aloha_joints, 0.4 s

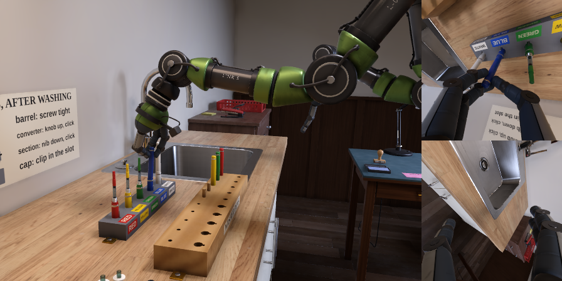R joints 20 -22 137 0 -109 2, 393 -338 201, 67 -27 -70, 64 -26 72, 126, tips 0 -75 146, 12 74 147, -12 74 147. L joints -1 27 72 -16 -70 -101, 718 187 141, 27 -40 -88, 40 87 -27, 0, tips 0 7 143, 12 -14 148, -12 -2 144. Torso joints 830. Base. Camera 306 1034 365, 27 -94 -20, -96 -28 2
[-0.011, 0.465, 1.253, -0.280, -1.226, -1.757, 0.00, 0.000, 0.007, 0.143, 0.012, -0.014, 0.148, -0.012, -0.002, 0.144, 0.354, -0.385, 2.385, 0.001, -1.895, 0.033, 1.00, 0.000, -0.075, 0.146, 0.012, 0.074, 0.147, -0.012, 0.074, 0.147, 0.830, 0.000, 0.000, 0.000]

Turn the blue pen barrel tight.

[0.072, 0.564, 1.090, 0.094, -1.080, -2.445, 0.00, 0.000, -0.003, 0.139, 0.012, 0.005, 0.140, -0.012, 0.005, 0.141, 0.354, -0.387, 2.387, 0.001, -1.895, 0.033, 1.00, 0.000, -0.075, 0.146, 0.012, 0.074, 0.147, -0.012, 0.074, 0.147, 0.830, 0.000, 0.000, 0.000]
